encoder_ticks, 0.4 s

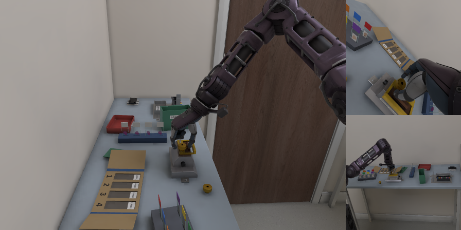R joints -22 129 -18 119 38 -7 83, 428 -348 92, 0 1 -100, 99 15 0, 20, tips 12 16 104, 13 62 106, 5 36 61, -8 33 53, -18 33 49. Torso joints 635. Base. Camera 510 280 476, -7 -91 -41, -100 7 3
1799,3512,1848,3404,2477,1967,2994,20,12,16,104,13,62,106,5,36,61,-8,33,53,-18,33,49,635,0,0,2048

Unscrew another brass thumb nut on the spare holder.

1643,3500,2137,3484,2682,1357,3464,13,13,21,104,13,56,106,5,36,62,-8,33,55,-18,33,49,637,0,0,2048
